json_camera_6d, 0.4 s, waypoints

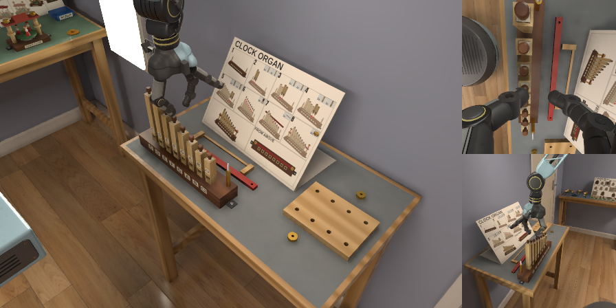R -139 -133 994, 5 70 72, 71 -53 46, 27, tips 0 -27 177, 30 123 158, 0 23 178, -30 122 159. Camera 796, 0 -73 -68
{"arm": {"position": [-0.139, -0.133, 0.994], "rotation": [-0.701, -0.486, 0.521, 0.711, -0.529, 0.463], "gripper": 0.027, "thumb": [0.000, -0.027, 0.177], "index": [0.030, 0.123, 0.158], "middle": [0.000, 0.023, 0.178], "ring": [-0.030, 0.122, 0.159]}}

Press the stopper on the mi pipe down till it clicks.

{"arm": {"position": [-0.143, -0.140, 0.994], "rotation": [-0.701, -0.487, 0.521, 0.711, -0.531, 0.460], "gripper": 0.026, "thumb": [0.000, -0.027, 0.177], "index": [0.030, 0.125, 0.156], "middle": [0.000, 0.023, 0.178], "ring": [-0.030, 0.126, 0.156]}}
